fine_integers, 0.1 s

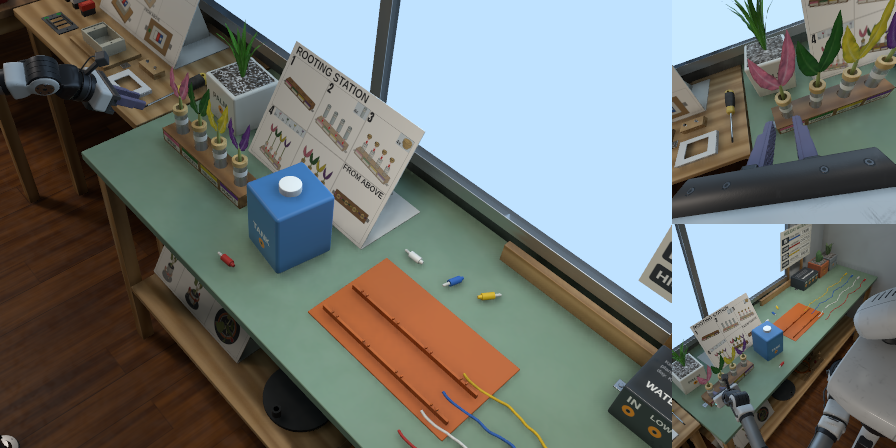R 731 193 167, 81 -12 -57, -15 -99 0, 25. Base. Camera 155 -1046 1156, 49 48 -72, 74 -67 6
73084,19292,16678,27173,-2093,14159,2497,0,0,0

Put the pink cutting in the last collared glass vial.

72919,19386,16857,27162,-2114,14140,4959,17,-25,0
